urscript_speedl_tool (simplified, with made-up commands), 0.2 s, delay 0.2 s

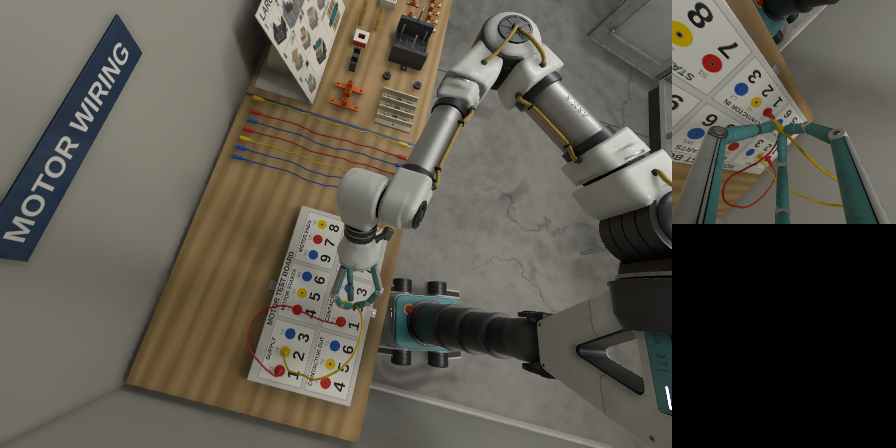R 120 694 -12, 6 77 -63, 7 -64 -77, 10, tips 0 -20 200, 8 1 197, -7 1 196. Base. Camera 847, 11 96 24, 99 -12 0

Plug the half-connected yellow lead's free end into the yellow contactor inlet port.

speedl(in_tool([0.003, -0.028, 0.041, 0.00, 0.00, 0.00]), a=5)
rq_move(242)
set_thumb([0.000, 0.000, 0.000])
set_index([0.000, 0.000, 0.000])
set_middle([0.000, 0.000, 0.000])
set_base([0.000, 0.000, 0.00])
